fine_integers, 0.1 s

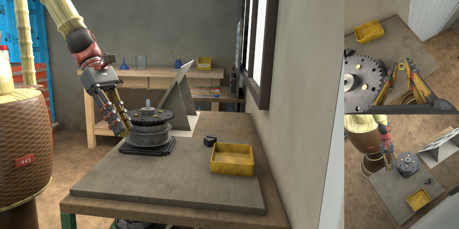R 493 118 128, 60 -8 -80, -14 -99 0, 22. Base. Camera 1004 -463 353, -50 83 -25, 85 52 0
49299,11755,12845,29315,-2025,9847,2219,0,0,0

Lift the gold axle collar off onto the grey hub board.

49628,9254,8778,29089,-2792,9883,1005,27,-4,-1
